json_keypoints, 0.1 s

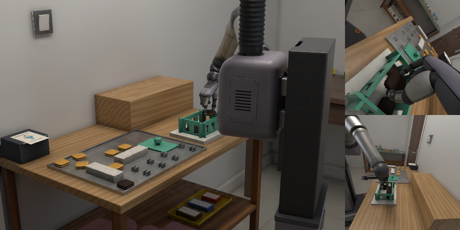R 316 -480 891, 1 0 -100, 27 96 0, 24, tips 12 15 104, 13 64 105, 6 38 53, -8 35 47. Base. Camera -227 1186 1421, 37 -88 -30, -92 -38 -1
{"arm": {"points": [315.4, -480.3, 1011.0, 310.0, -501.6, 891.0, 322.0, -459.4, 891.0], "thumb": [12.3, 14.5, 104.4], "index": [12.6, 64.1, 105.3], "middle": [5.5, 37.9, 52.8], "ring": [-8.1, 35.2, 47.0]}, "base": [0.0, 0.0, 0.000]}

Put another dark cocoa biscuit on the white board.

{"arm": {"points": [314.8, -480.8, 984.2, 311.7, -493.8, 864.1, 319.5, -466.4, 864.3], "thumb": [12.7, 27.0, 102.4], "index": [13.7, 52.1, 103.4], "middle": [5.5, 37.4, 53.5], "ring": [-8.1, 34.7, 47.7]}}
